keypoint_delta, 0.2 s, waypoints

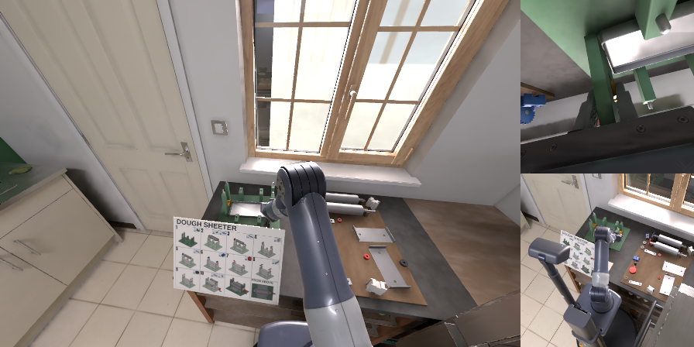R 65 711 630, 6 67 74, -100 1 7, 25. Base. Camera 798, 0 61 79, 100 0 0

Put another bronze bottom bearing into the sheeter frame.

R500514501488500501513500499 B500500500
